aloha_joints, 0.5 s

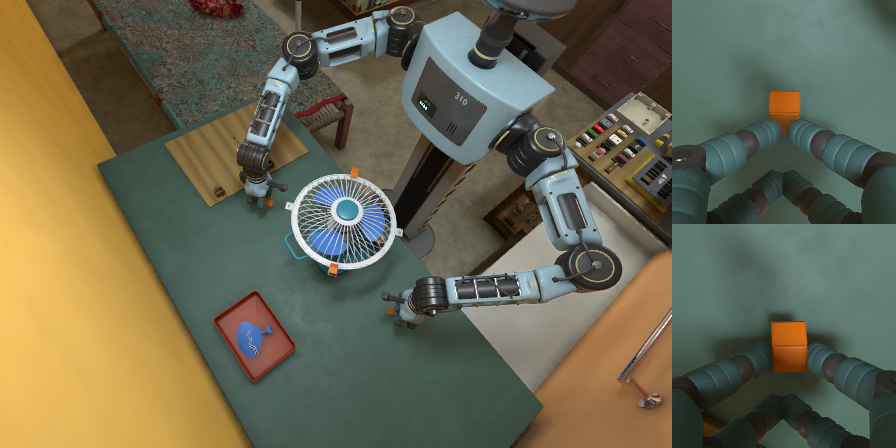R joints 78 30 -101 64 88 -70 -2, 566 -202 41, 0 0 -100, 79 61 0, 12, tips 19 -11 129, 19 17 131, -19 3 130, -19 -6 130. L joints 82 69 -108 103 81 -67 76, 435 338 52, 0 0 -100, -78 -62 0, 2, tips 18 9 129, 19 -9 130, -19 -6 130, -19 4 130. Torso joints 715. Base. Camera 776 299 971, -34 -28 -89, -79 60 11
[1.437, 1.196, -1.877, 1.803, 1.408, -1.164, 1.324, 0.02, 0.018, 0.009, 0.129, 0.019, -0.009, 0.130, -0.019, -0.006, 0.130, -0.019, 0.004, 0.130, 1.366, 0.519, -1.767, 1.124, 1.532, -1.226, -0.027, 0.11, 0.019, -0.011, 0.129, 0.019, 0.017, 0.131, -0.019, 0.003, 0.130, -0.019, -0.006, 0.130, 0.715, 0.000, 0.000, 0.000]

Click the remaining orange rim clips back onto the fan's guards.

[1.597, 1.286, -1.800, 1.959, 1.495, -1.378, 1.363, 0.00, 0.018, -0.013, 0.116, 0.019, 0.024, 0.105, -0.019, 0.029, 0.103, -0.019, -0.030, 0.102, 1.505, 0.585, -1.700, 1.275, 1.564, -1.379, 0.027, 0.00, 0.019, 0.017, 0.112, 0.019, -0.028, 0.097, -0.019, -0.036, 0.092, -0.019, 0.034, 0.094, 0.716, 0.000, 0.000, 0.000]
